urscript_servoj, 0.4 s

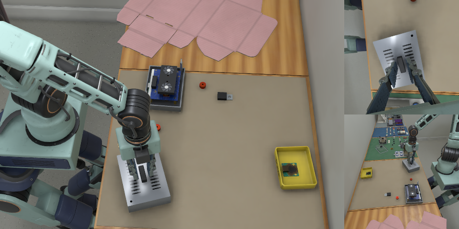R joints -64 -19 -82 136 -25 49 -109, 295 -136 68, 0 0 -100, 95 31 0, 27. Torso joints 238. Base. Camera 417 -712 1176, -4 56 -82, 100 6 -1
servoj([-1.1098, -0.3278, -1.4363, 2.3792, -0.4340, 0.8555, -1.9059])
rq_move(206)
set_torso([0.238])
set_base([0.000, 0.000, 0.0000])

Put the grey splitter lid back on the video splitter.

servoj([-1.1211, -0.3249, -1.4493, 2.3823, -0.4358, 0.8458, -1.9052])
rq_move(255)
